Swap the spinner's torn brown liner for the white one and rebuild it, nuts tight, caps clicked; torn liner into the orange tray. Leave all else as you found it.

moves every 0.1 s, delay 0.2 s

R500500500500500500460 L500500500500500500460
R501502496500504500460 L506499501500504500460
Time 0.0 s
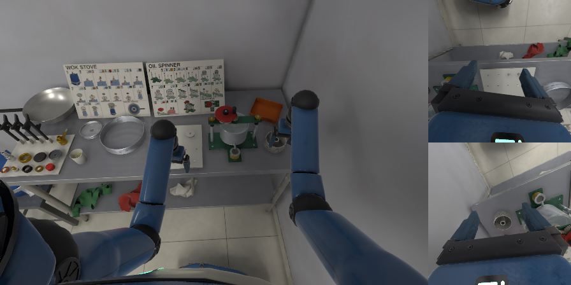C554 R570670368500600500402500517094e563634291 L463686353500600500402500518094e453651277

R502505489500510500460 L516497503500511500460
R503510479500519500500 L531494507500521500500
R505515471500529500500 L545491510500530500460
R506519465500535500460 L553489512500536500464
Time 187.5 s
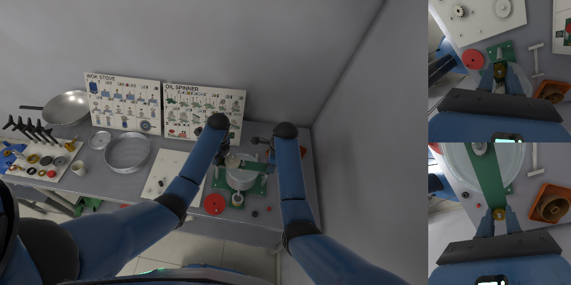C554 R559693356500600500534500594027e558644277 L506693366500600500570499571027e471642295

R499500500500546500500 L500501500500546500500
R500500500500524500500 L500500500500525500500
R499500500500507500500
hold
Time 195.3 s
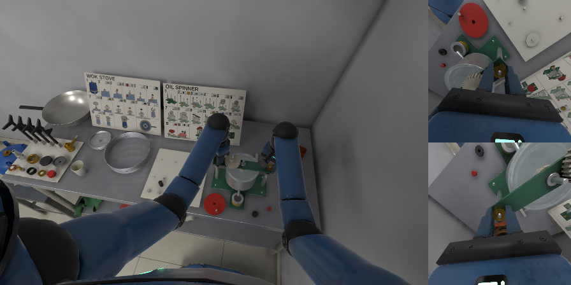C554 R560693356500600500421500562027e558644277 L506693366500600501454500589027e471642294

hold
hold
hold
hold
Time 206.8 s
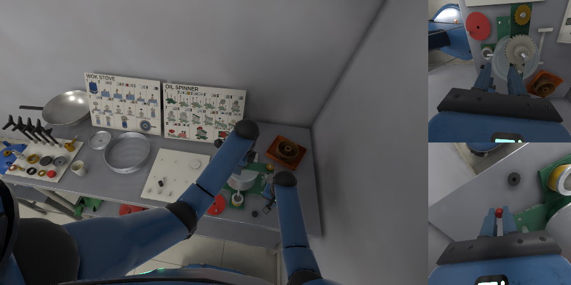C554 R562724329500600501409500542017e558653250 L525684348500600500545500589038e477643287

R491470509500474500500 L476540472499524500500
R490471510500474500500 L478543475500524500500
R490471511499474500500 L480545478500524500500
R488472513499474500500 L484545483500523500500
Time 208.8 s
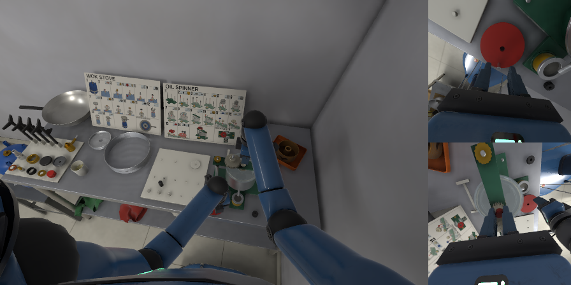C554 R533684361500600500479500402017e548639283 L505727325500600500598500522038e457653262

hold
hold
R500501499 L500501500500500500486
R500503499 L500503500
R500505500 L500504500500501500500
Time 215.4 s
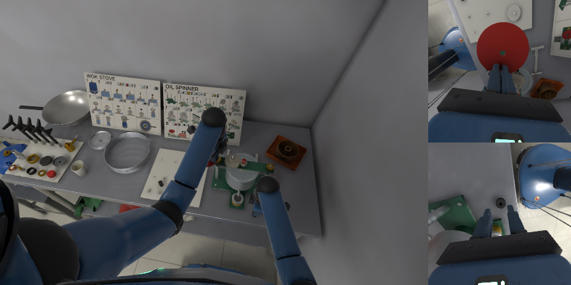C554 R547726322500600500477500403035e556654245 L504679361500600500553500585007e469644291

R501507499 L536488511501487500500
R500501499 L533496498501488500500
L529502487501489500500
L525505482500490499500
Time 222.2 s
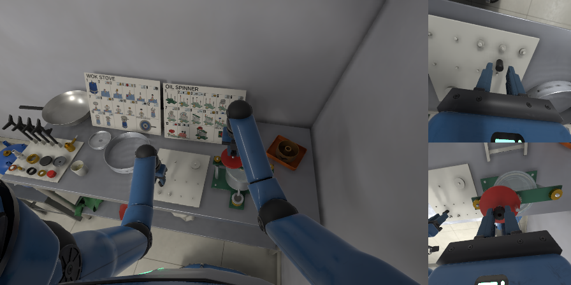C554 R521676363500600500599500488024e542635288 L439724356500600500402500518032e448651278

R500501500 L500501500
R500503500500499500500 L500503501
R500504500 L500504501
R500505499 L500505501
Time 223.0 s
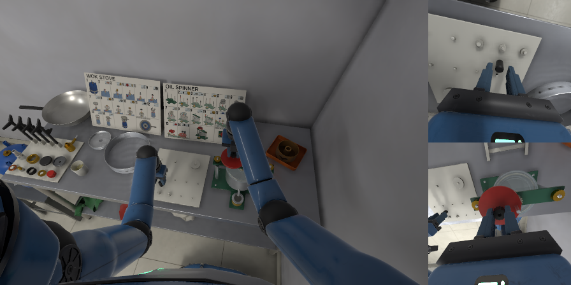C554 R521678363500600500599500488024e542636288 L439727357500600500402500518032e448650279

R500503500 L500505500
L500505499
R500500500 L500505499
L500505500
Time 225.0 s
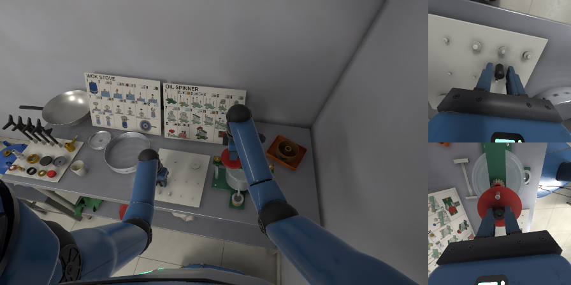C554 R521680363500600500483500401024e542636287 L439732357500600500402500518032e447650281

R500500499500555500500
R500500499500554500500
R500500499500554500500
R500500499500555500500
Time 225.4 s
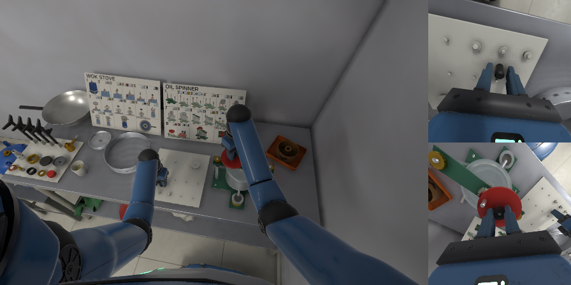C554 R521680363500600500415500448024e542636287 L439732357500600500402500518032e447650280

R500500499500555500500
R500500499500555500500
R500500499500555500500
R500500499500554500500
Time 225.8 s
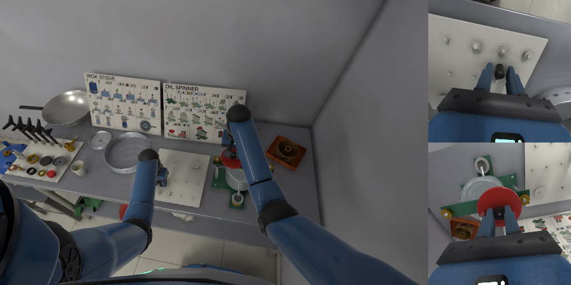C554 R521680363500600500404500529024e542636287 L439732357500600500402500518032e447650280

R500500499500554500500
R500500499500555500500
R500500499500555500500
R499500499500555500500
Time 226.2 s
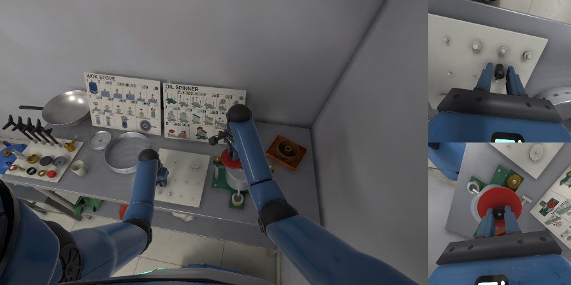C554 R521680363500600500458500591024e542636287 L439732357500600500402500518032e447650281

R499499500500555500500
R500499500500554500500
R500499500500550500500
R500499500500531500500
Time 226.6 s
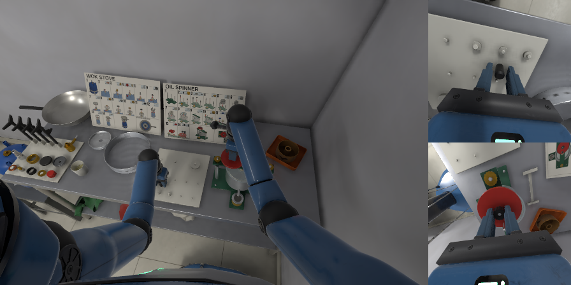C554 R521680363500600500541500591024e542636287 L439732357500600500402500518032e447650281

R500499500500511500500
hold
hold
R500499500500500500510
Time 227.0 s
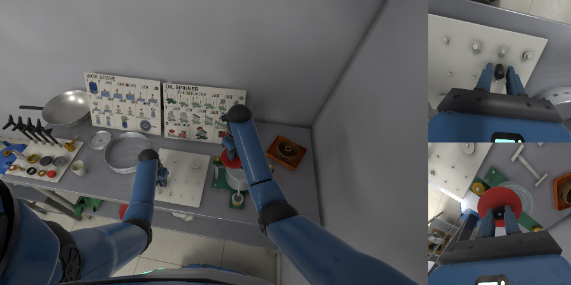C554 R521680363500600500579500562024e542636287 L439732357500600500402500518032e448650281

R500499500500500500509
hold
hold
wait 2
R500500499500496500500
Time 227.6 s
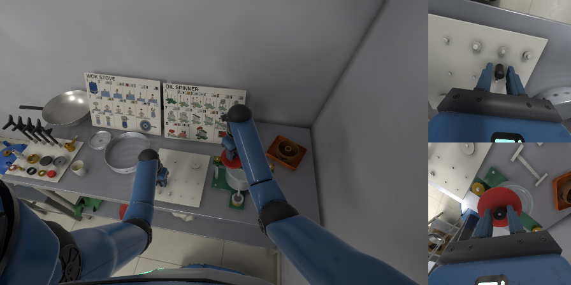C554 R521680363500600500579500562033e542636287 L439732357500600500402500518032e448650281

R500500499500477500500
R500500500500456499500
R500500500500447499500
R499499500500445500500
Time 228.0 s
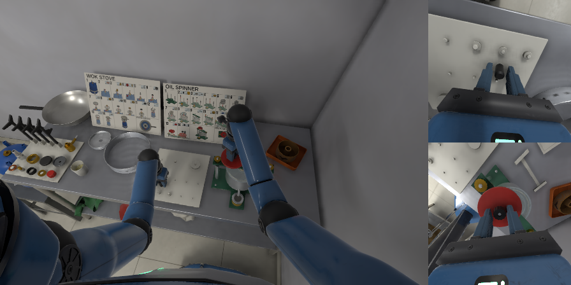C554 R521680363500600500561500579033e542636287 L439732357500600500402500518032e447650281

R500499499500445500500
R500500499500446500500
R500500500500446500500
R500500500500445500500
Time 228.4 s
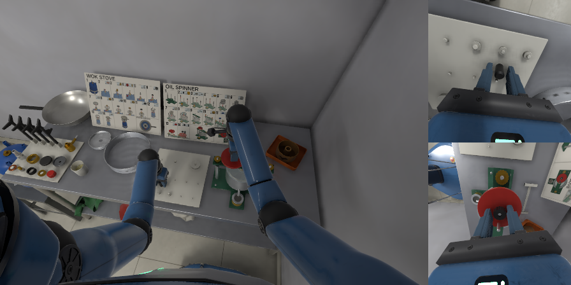C554 R521680363500600500481500598033e542636287 L439732357500600500402500518032e448650281

R500500500500445500500
R500500500499445500500
R500500500499446500500
R500499500500446500500
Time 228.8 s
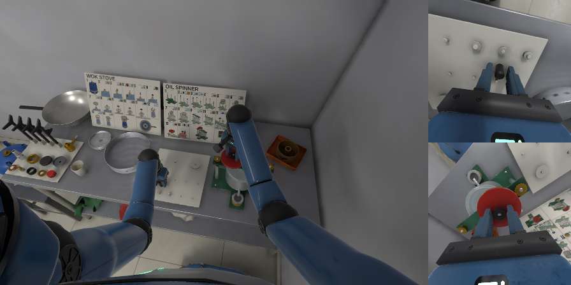C554 R521680363500600500414500551033e542636287 L439732357500600500402500518032e447650281

R501499499500445500500
R500500499500445500500
R500500500500446500500
R500499500500446500500
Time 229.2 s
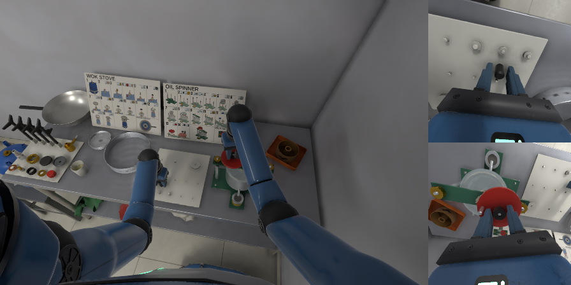C554 R521680363500600500405500469033e542636287 L439732357500600500402500518032e448650281

R500499500500445500500
R500500500500445500500
R500500500501445500500
R500499500501445500500
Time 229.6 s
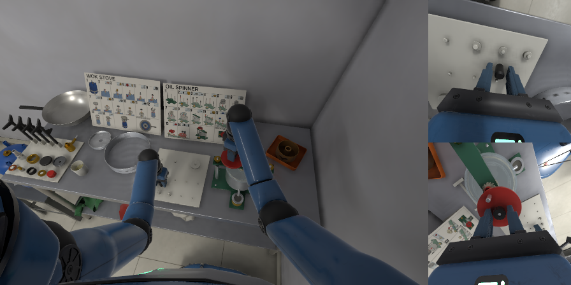C554 R521680363500600500460500409033e542636288 L439732357500600500402500518032e448650281

R500500499500446499500
R500500499500446499500
R500500500500445500500
R500500500500445500500
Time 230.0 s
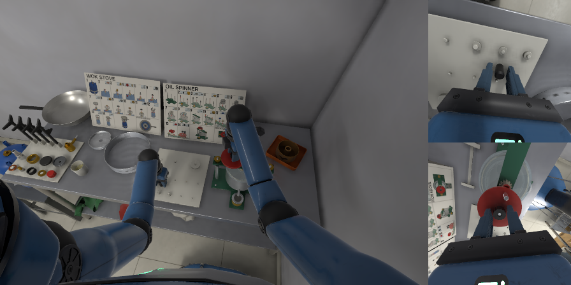C554 R521680363500600500542500409033e542636287 L439732357500600500402500518032e447650281

R500499500500446500500
R500499500500450500500
R500500500500469500500
R500500500500489500500
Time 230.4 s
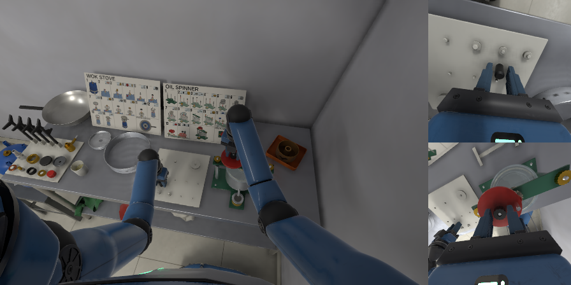C554 R521680363500600500595500470033e542636287 L439732357500600500402500518032e448650281

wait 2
R500500499500501500467
hold
R500499500500500500500
R500499500
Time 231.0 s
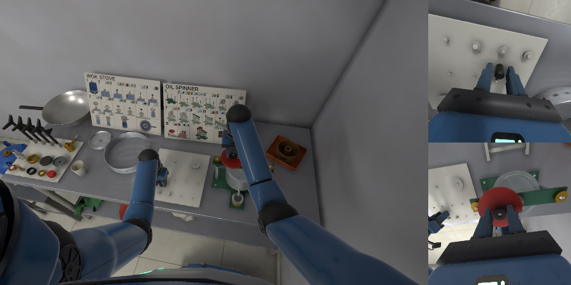C554 R521680363500600500599500488033e542636287 L439732357500600500402500518032e448650281

hold
hold
R500499500500504500500
R500499500500523500500
R500500500500544500500
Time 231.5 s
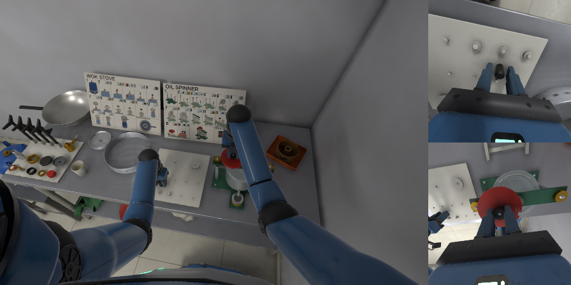C554 R521680363500600500599500488024e542636287 L439732357500600500402500518032e447650281

R500500500500553500500
R500500500500555500500
R500500500500555500500
R500500500500554500500
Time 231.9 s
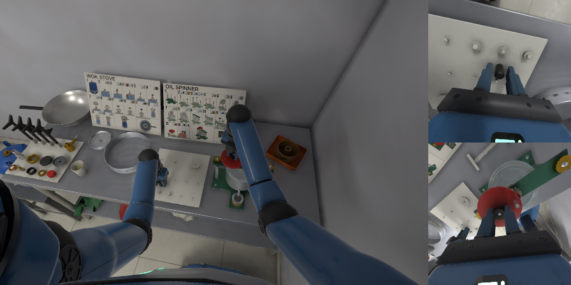C554 R521680363500600500577500437024e542636287 L439732357500600500402500518032e447650281

R500500500500554500500
R500500500500555500500
R500500500500555500500
R500500499500555500500
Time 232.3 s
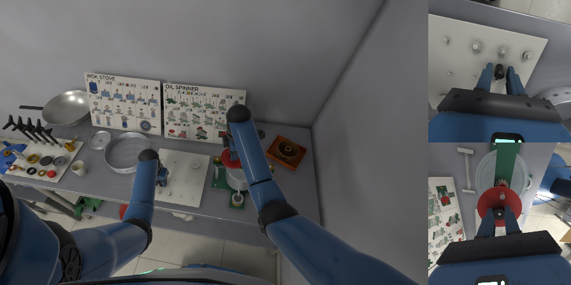C554 R521680363500600500504500400024e542636288 L439732357500600500402500518032e448650281

R500500499500555500500
R500500499500554500500
R500500499500554500500
R500500499500555500500
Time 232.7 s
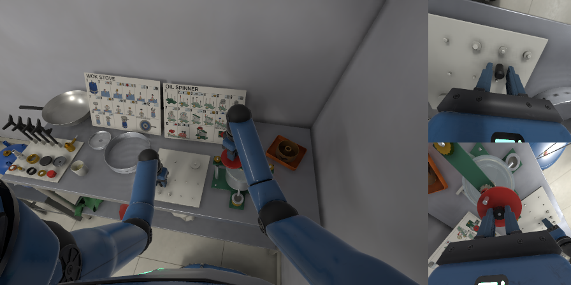C554 R521680363500600500427500431024e542636287 L439732357500600500402500518032e447650280

R500500499500555500500
R500500499500555500500
R500500499500555500500
R500500499500554500500
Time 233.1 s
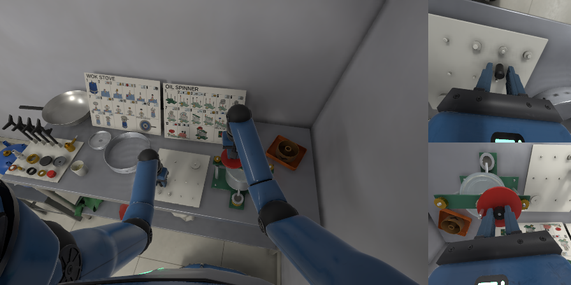C554 R521680363500600500400500508024e542636287 L439732357500600500402500518032e447650281

R500500499500555500500
R499500499500555500500
R499500499500555500500
R499500499500554500500
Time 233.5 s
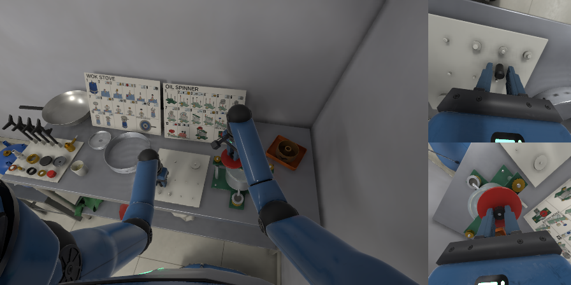C554 R521681363500600500440500580024e542636287 L439732357500600500402500518032e447650281

R499500499500554500500
R499500499500555500500
R499500500500555500500
R499500500500551500500
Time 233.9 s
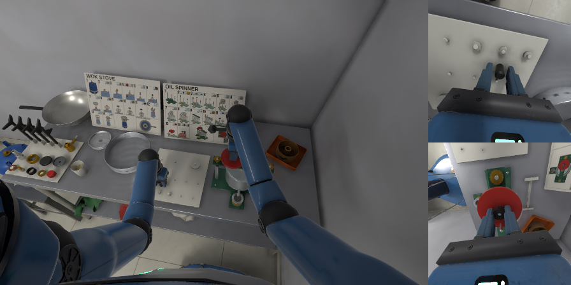C554 R521681363500600500520500598024e542636287 L439732357500600500402500518032e447650281

R499500500500531500500
R500500500500510500500 L500500500
hold
hold
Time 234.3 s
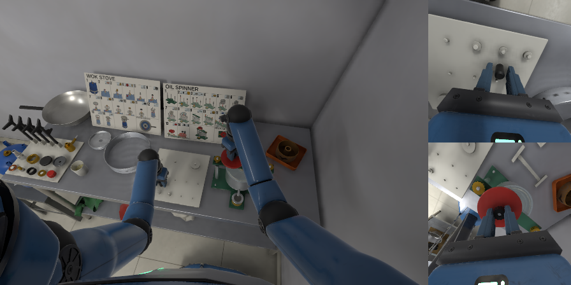C554 R521681363500600500578500563024e542636287 L439732357500600500402500518032e447650281

R499500500500500500510
R499500500500500500509
hold
hold
hold
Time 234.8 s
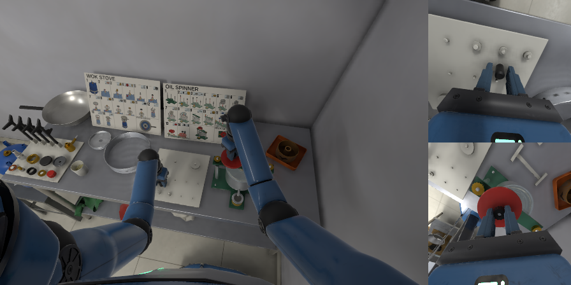C554 R521681363500600500579500561024e542636287 L439732357500600500402500518032e447650281

R500499500
R501499500500487500500
R501499500500465500500
R500499500500450500500
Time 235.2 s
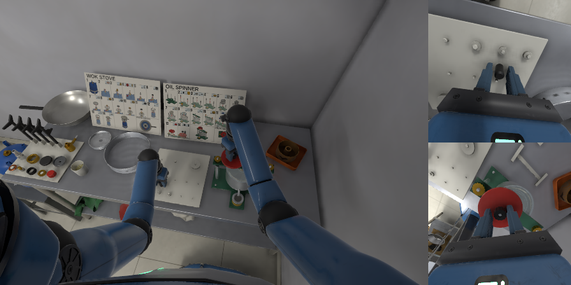C554 R521681363500600500577500564033e542636287 L439732357500600500402500518032e448650281

R500499499500446500500
R500500499500446500500
R500500500500446500500
R500500500500445500500
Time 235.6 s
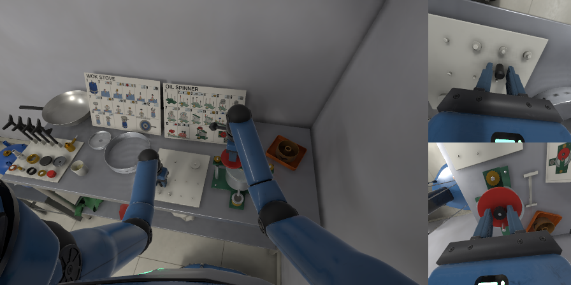C554 R521680363500600500513500599033e542636287 L439732357500600500402500518032e447650281

R500500500500445500500
R500500500500446500500
R500499500500445500500
R500499500500445500500
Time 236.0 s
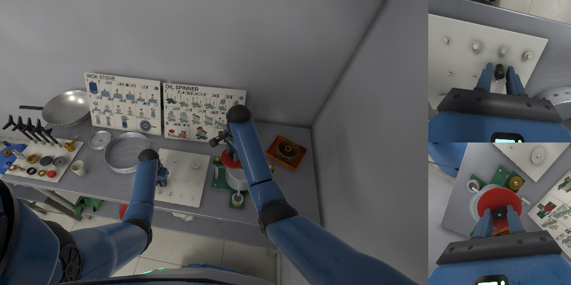C554 R521681363500600500434500576033e542636287 L439732357500600500402500518032e448650281

R500500500500446500500
R500500499500445499500
R500500499500445499500
R500500500500445500500
